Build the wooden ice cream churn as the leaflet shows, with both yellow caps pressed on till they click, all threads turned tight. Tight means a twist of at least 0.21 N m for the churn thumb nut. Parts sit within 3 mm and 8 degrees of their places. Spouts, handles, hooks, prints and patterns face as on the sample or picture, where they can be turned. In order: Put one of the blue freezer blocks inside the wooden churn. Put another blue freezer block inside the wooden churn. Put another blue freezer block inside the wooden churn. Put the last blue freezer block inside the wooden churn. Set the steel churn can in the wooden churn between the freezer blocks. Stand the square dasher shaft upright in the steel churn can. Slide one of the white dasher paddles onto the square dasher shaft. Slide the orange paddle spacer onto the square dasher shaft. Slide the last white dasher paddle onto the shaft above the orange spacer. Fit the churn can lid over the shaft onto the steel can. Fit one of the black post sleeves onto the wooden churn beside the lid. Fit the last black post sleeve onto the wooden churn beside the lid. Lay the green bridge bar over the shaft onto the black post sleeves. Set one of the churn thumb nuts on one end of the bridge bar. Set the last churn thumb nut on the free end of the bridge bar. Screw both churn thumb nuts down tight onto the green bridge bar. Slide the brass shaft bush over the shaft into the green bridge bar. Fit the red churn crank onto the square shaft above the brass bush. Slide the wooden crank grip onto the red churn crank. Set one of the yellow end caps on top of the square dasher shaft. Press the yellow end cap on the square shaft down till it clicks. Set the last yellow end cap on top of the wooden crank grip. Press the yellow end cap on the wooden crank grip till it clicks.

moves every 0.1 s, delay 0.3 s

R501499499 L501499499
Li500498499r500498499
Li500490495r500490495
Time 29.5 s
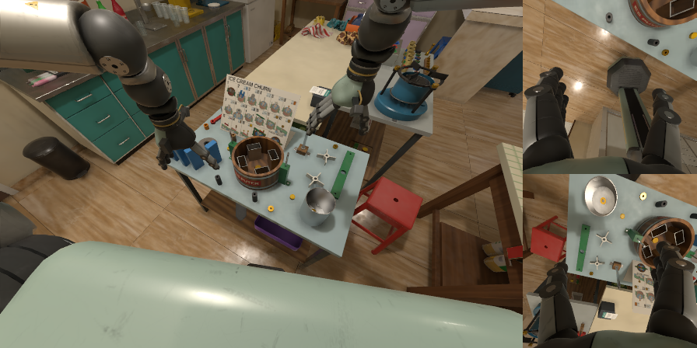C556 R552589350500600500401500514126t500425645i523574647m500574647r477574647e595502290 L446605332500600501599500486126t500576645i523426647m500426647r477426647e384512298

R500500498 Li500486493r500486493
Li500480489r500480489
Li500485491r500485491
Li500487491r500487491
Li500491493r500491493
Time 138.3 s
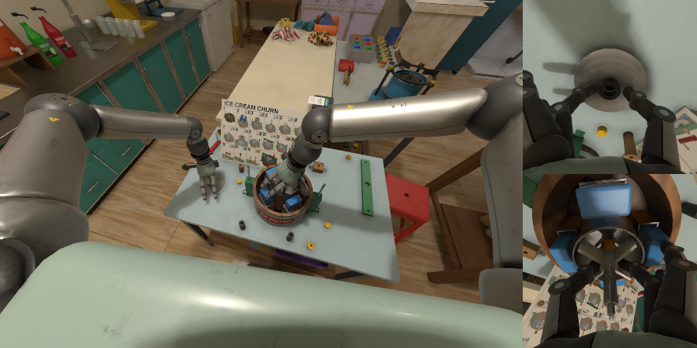C556 R520644339488598518413498450025t500477645i523578645m500519647r477580645e594545309 L440679364500600497489503599035t500528645i523397629m500475647r477401632e399561324

R501497499t500492500i500510495m500509500r500509495 Li500506505m500531485r500505504
R500495499t500494500i500514492m500508500r500513492 L501499498t500478492i500506505m500532485r500504503
R500490499t500497500i500514492m500505500r500513492 L501496498i500507505r500505503
R500483499i500513491r500512492 L500490499i500507505
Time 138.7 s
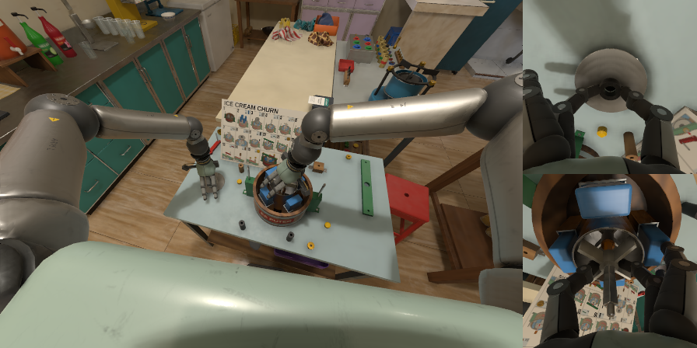C556 R520644339488598518413498450028t500475645i523578645m500521646r477580645e594545309 L440679364500600497489503599027t500524644i523402633m500479646r477405635e399562324

R501473498t500501500i500510493r500510492 L500480499r500503502
R502464498i500508494r500508494e504476494 L501471499500501500500i500505503r500506503
R508459498500499500500i500505496 L501464499
R518462497499497499500 L500458500
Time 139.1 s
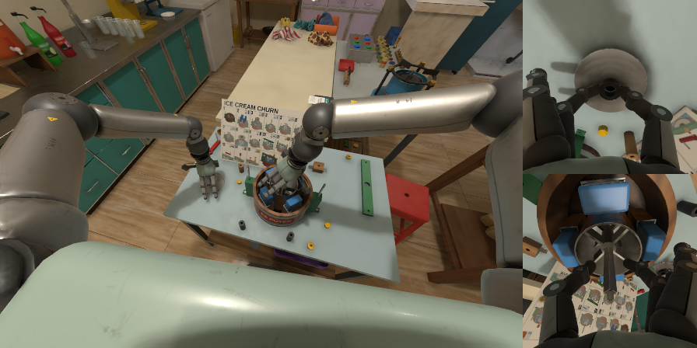C556 R520640339488598518414498450040t500470645i523594636m500528646r477594636e594542308 L440678363500600497489503599026t500523644i523409639m500479646r477410639e399561323

R534477495498494499500 L501453500500501500500i500503501r500505502
R547492495498491499500i500501499r500501499 L503450499i500503501r500505503
R553500495497489498500 L507450498499502501500i500503502r500505502e499473497
R554503494497488497500e530500475 L513451496i500505502
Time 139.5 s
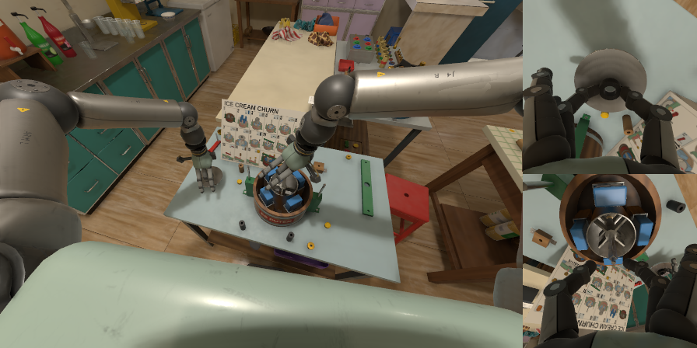C556 R524624338488598517415499448040t500470645i523602630m500528646r477602630e599532304 L440663363500600497490503599026t500523644i523414642m500479646r477416642e395553321

R552503495497487497500 L520455494500502500500
R551502495497486497500 L527461491i500502501
R552503494497486496500 L534466489500502500500i500502501e521475507
R552503494498486496500 L540472488e527475509
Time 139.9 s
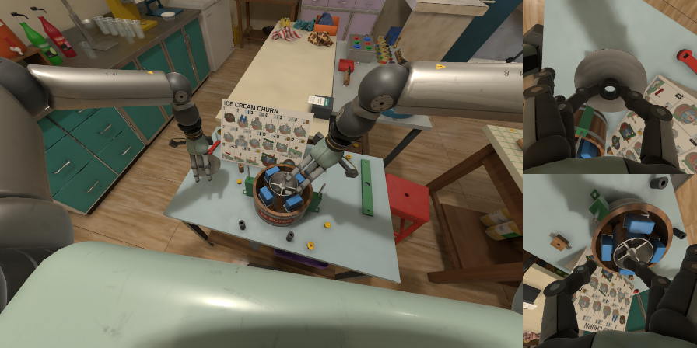C556 R545623336488599511424499435040t500470645i523602629m500528646r477602629e614531292 L442642363500600497492503600026t500523644i523418644m500479646r477422645e393541319

R552503494498486496500 L544477486499502500500e532477510
R552503494498486496500 L547482485499502500500e534480510
R551502495499486496500 L546486485500502500500e534486510
R551502494499487496500 L547489484e534492510
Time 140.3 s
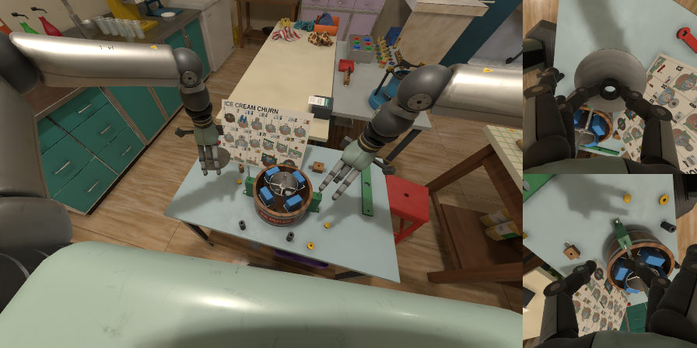C556 R567624334491599505439499421040t500470645i523602629m500528646r477602629e625532282 L456627359500600497495503600026t500523644i523422645m500479646r477422645e400532321

R549501494499489496500 L547490485500502499500e536495510
R546502495499490496500 L547491485e538496509
R539502496500493497500 L547491484500502499500
R530501496500496498500 L546491484e542490503
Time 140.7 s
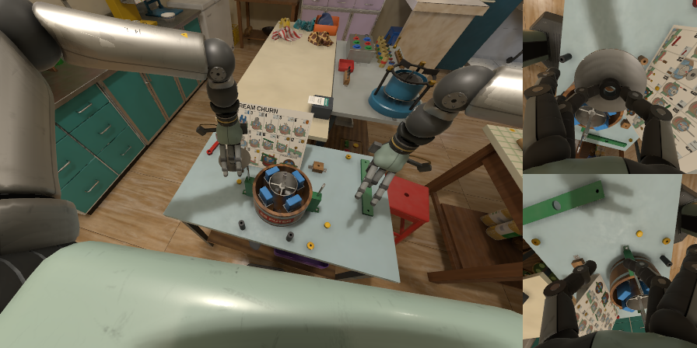C556 R590625332496600501457499410040t500470645i523602629m500528646r477602629e631533272 L476621352499600497498503600026t500523644i523422645m500479646r477422645e414524325

R521500496 L546491484500501500500e545488500
R512499497500499499500 L543492486500501500500e542493499
R505499498 L538497487e536499499
L531501489500501499500
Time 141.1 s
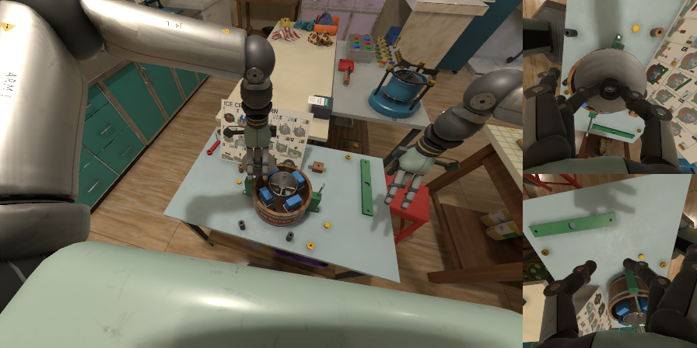C556 R608627330499600500467500405040t500470645i523602629m500528646r477602629e635535265 L497618346500600497500503600026t500523644i523422645m500479646r477422645e431521328

L521506492
L512508495
L505507497
R498499499 L500505498
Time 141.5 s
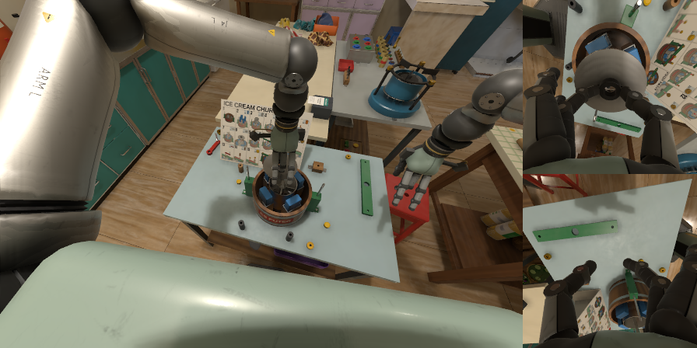C556 R611627330500600500468500405040t500470645i523602629m500528646r477602629e635535264 L515616341499600497502503600026t500523644i523422645m500479646r477422645e447520327

hold
hold
hold
hold
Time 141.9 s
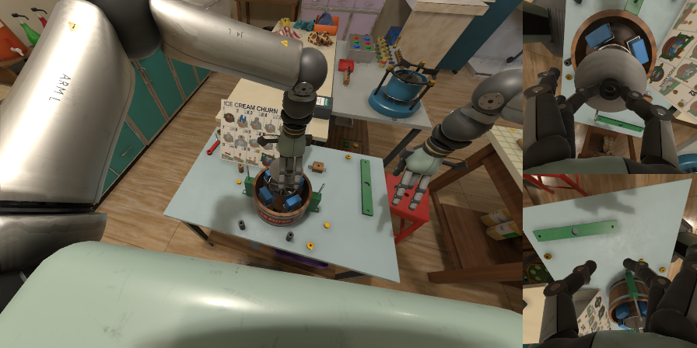C556 R611627330500600500468500405040t500470645i523602629m500528646r477602629e635535264 L518620339500600497502503600026t500523644i523422645m500479646r477422645e450522328

hold
R498499499 L498499500
R497498499 L497499500
hold
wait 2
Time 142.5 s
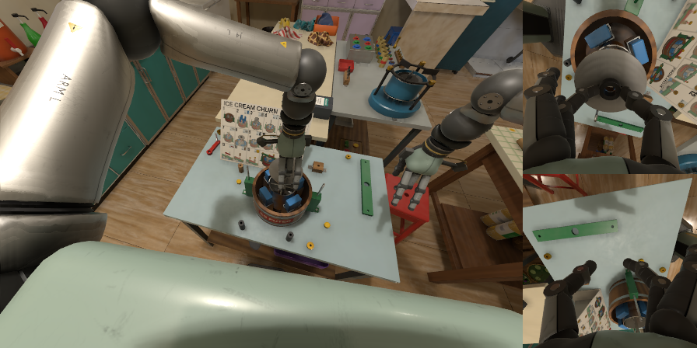C556 R611627330500600500468500405040t500470645i523602629m500528646r477602629e635535264 L518620340500600497502503600026t500523644i523422645m500479646r477422645e450522328

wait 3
Rt500503500m500497500 L499501499501500500500
Rt500505500m500495500 L499503499502500500500
R499498499 L499504499
Rt500504500m500496500 L499504499
Rt500500501m500499500 L499505499
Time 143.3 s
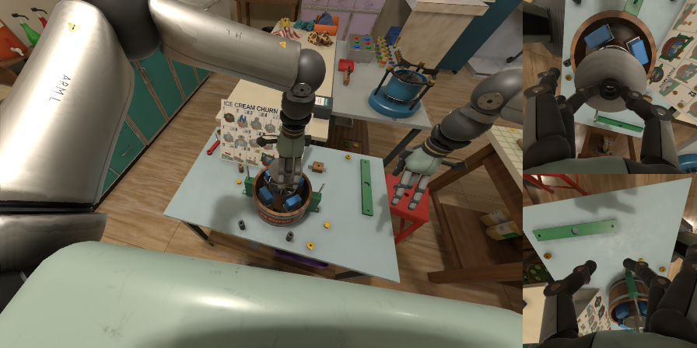C556 R611627330500600500468500405039t500471645i523602629m500527646r477602629e635535264 L518620340500600497502503600026t500523644i523422645m500479646r477422645e450522328

Rt500506499i500498502m500491498r500498502 L499505498
Rt500501500i500501500m500499500r500501500 L499504498
Rt500503499m500498499 L498504499
Rt500509497i500498502m500488496r500498502 L498506499
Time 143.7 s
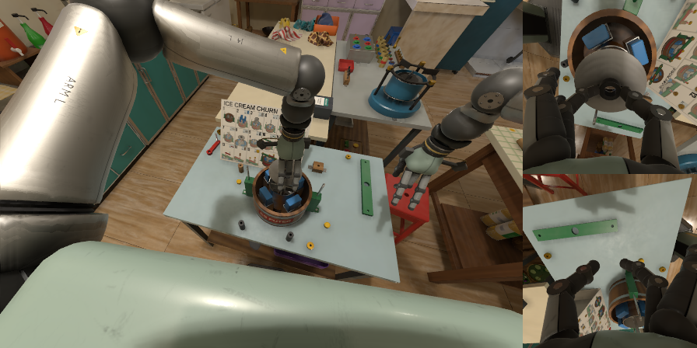C556 R611627330500600500468500405029t500475645i523602629m500522646r477602629e635535264 L518623340500600498502502600026t500523644i523422645m500479646r477422645e451524329

Rt500501500i500499500m500501501r500499500 L499508499
Rt500503500m500497500 L499513499
Rt500497502i500502498m500507503r500502498 L499518499
Ri500502498r500502498 L499521499
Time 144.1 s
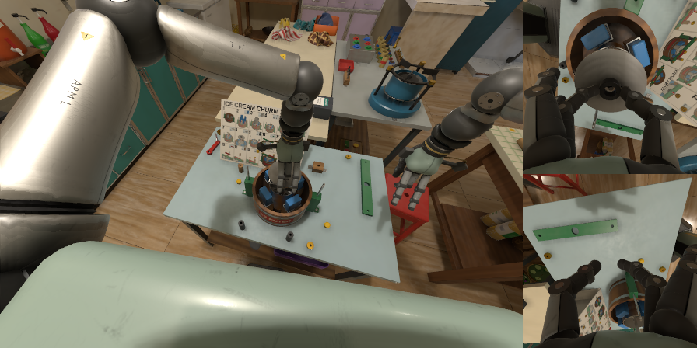C556 R611627330500600500468500405020t500479644i523602630m500517645r477602630e635535264 L518625340499600498502502600026t500523644i523422645m500479646r477422645e451525329

Rm500504501 L499521499
L499518499
Rt500499500 L499512498
Ri500503498r500503498 L499507498
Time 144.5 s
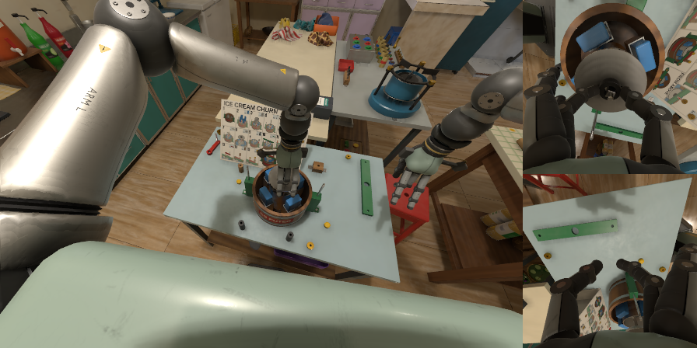C556 R611627330500600500468500405021t500480645i523599633m500519646r477599632e635535264 L518633340499600498502502600026t500523644i523422645m500479646r477422645e452530330

L500503499
Ri500504496r500504496 L499500500
Ri500503497r500503497 L498500500
hold
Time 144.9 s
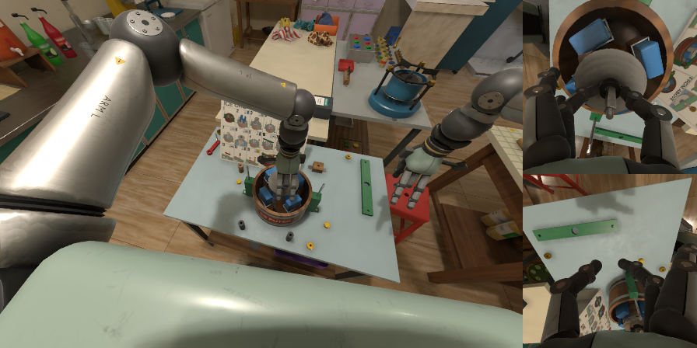C556 R611627330500600500468500405024t500479645i523598633m500520647r477598633e635535264 L518639340500600498502502600026t500523644i523422645m500479646r477422645e453534331

L497499499
L497499498
L499499497
L500500497
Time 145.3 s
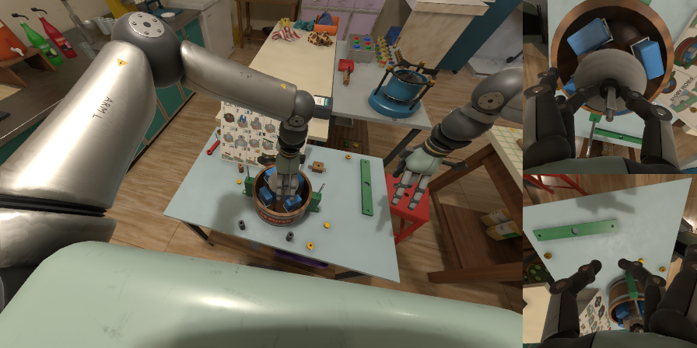C556 R611627330500600500468500405024t500478645i523602630m500520647r477602630e635535264 L518640340500600498502502600026t500523644i523422645m500479646r477422645e453535331

L501500498
L500500500
L498501500
L498502499
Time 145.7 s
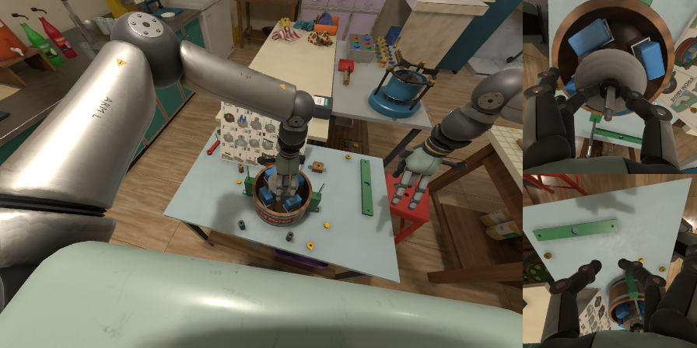C556 R611627330500600500468500405024t500478645i523602629m500520647r477602629e635535264 L518640339500600498502502600026t500523644i523422645m500479646r477422645e453535331

L498502499
hold
L499500499
hold
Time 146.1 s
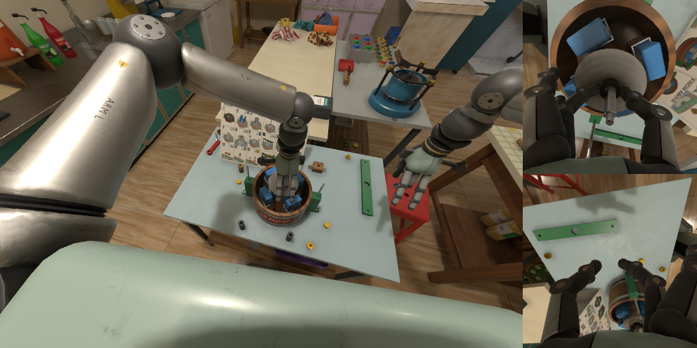C556 R611627330500600500468500405024t500478645i523602629m500520647r477602629e635535264 L518641340500600498502502600026t500523644i523422645m500479646r477422645e453536332

hold
hold
Rt500497500m500503500 L499499499t500489496m500517494
Rt500493500m500507500 L499500499t500501500m500501500
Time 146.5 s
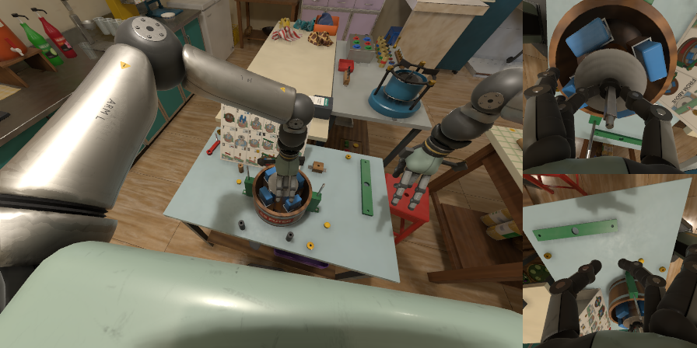C556 R611627330500600500468500405024t500478645i523602629m500520647r477602629e635535264 L518642340500600498502502600026t500523644i523422645m500479646r477422645e453536332

Rt500490500m500510500 Lm500499500
R497500499t500488500m500511500
R492502497500501500500t500488500m500512500 L499499499t500501500
R486504494t500488500m500512500 Li500498499m500499500r500498499
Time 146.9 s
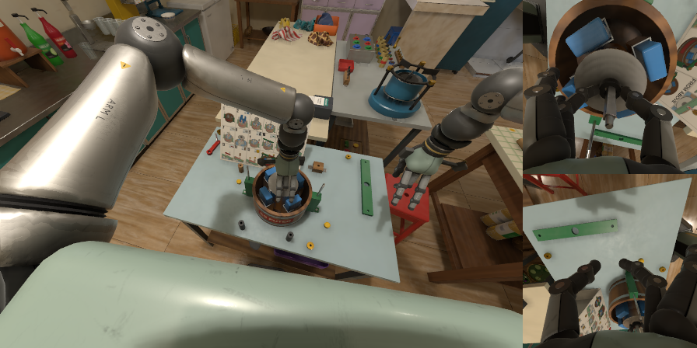C556 R611627330500600500468500405029t500476645i523602629m500523647r477602629e635535264 L518642340500600498502502600028t500524644i523422645m500478646r477422645e454536332

R478508491500503500500t500488500m500512500 L499498499t500505500i500497499m500495500r500497499e503497499
R470512488500505500500 L499496499t500510500i500487493m500490500r500487493
R463514485500506500500 L499491499t500513500i500484490m500488500r500483490
R458516484499508500500e494503515 L498486499t500513500i500483489m500488500r500484490
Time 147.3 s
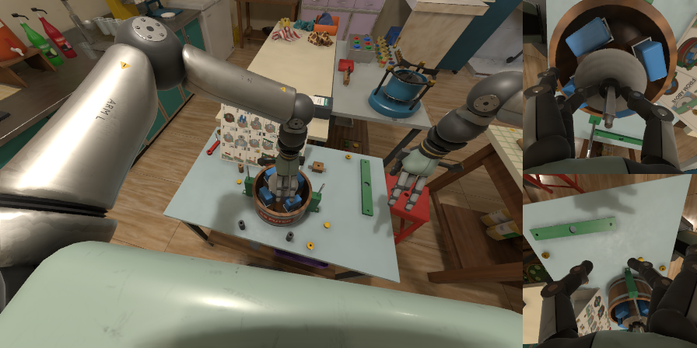C556 R608628329500600500467500405055t500463645i523602629m500536647r477602629e635536264 L518642340500600498502502600031t500526644i523422645m500477646r477422645e453536332

R455518482499509500500e491504520 L498477499t500512500i500487491m500488500r500487491
R455519482499510501500e490505521 L498469499t500509500i500492493r500492494
R455519482499511501500e487506524 L493466495i500496496m500494500
R456518482500511501500 L486470490500499500500i500497497r500498498
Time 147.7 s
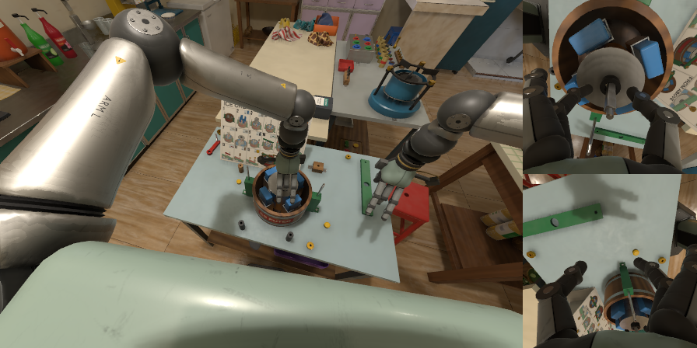C556 R593634323500600499458500409071t500455645i523602629m500544647r477602629e633537269 L518638340500600498502502600054t500537644i523407636m500465646r477406636e453533331

R455518482500511501500 L476491482500498500500i500498498
R454518482499512500500 L468513476499498500500
R455518483499512500500 L464525475499497500500r500497498
R455519483500511501500e473513531 L464526475499497500500e474513504
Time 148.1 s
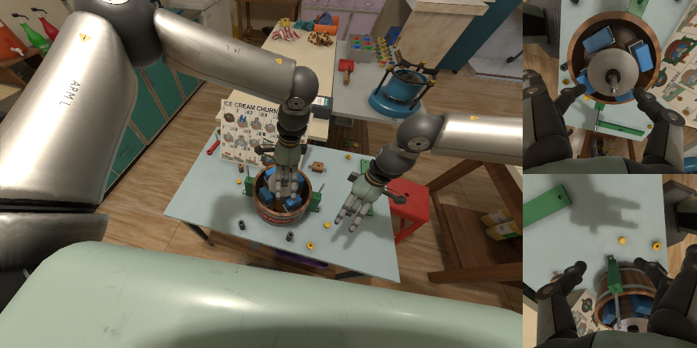C556 R574643316499600499445498417071t500455645i523602629m500544647r477602629e628540279 L515625338500600499502501600071t500545644i523402633m500456646r477399630e448525329

R456518483500510501500 L466526474499497500500i500495495r500498498
R456518481500510501500 L466527473500496500500
R457518482500509501500 L466528474500496500500
R460517484500508501500 L467528476499497500500
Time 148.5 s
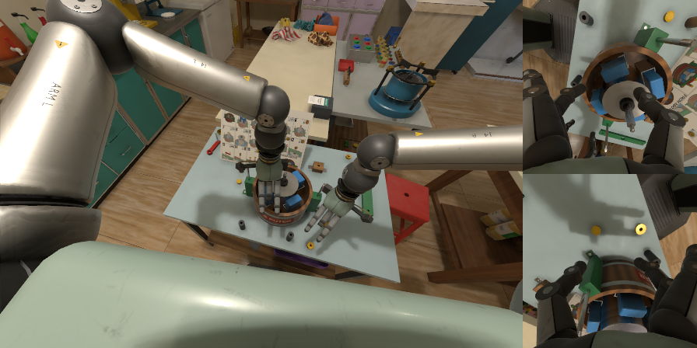C556 R555652308499600498431498428071t500455645i523602629m500544647r477602629e618546292 L501634327500600498497502600072t500545644i523403634m500456646r477398630e436529331

R465515486500506500500 L469530477499498500500
R472511489500504500500e472511516 L474531480499498500500
R480508491 L481530485500498501500e493522501
R488505494 L488526490e497516502
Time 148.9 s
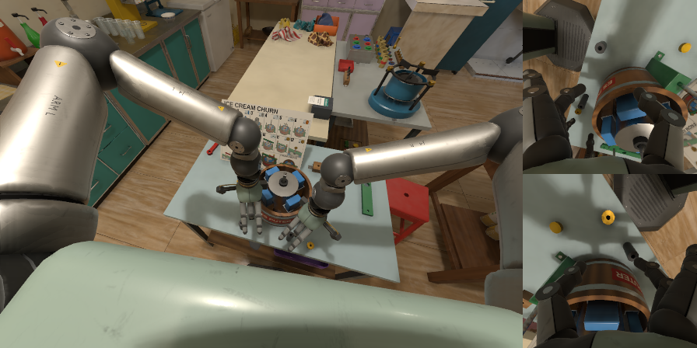C556 R536660301497600498422496438071t500455645i523602629m500544647r477602629e603555305 L487647316501600497492503600072t500545644i523402633m500456646r477397629e425538332

R494502497 L495519494500499500500
L498514497
R500500498 L499507499
hold
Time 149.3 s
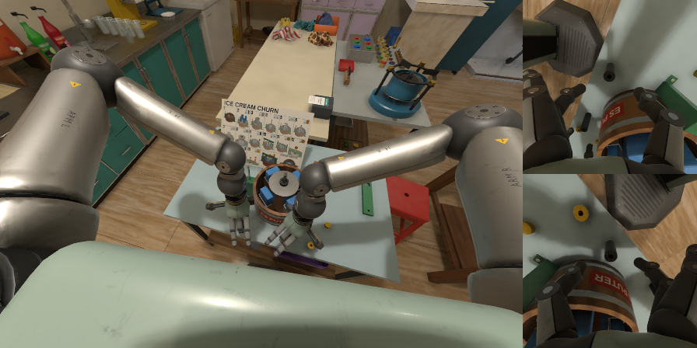C556 R527664297497600498419497441071t500455645i523602629m500544647r477602629e593559310 L479660310500600497489503599072t500545644i523402633m500456646r477397629e422547332

L500499499
hold
hold
hold
R501499499 L501500499
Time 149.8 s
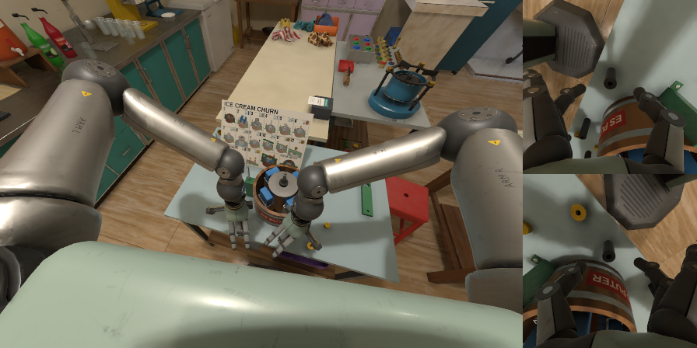C556 R526665297497600498419496441071t500455645i523602629m500544647r477602629e592559310 L478664309501600496489504599072t500545644i523402633m500456646r477397629e421551332

R502500499 L502500499
R501500499
hold
hold
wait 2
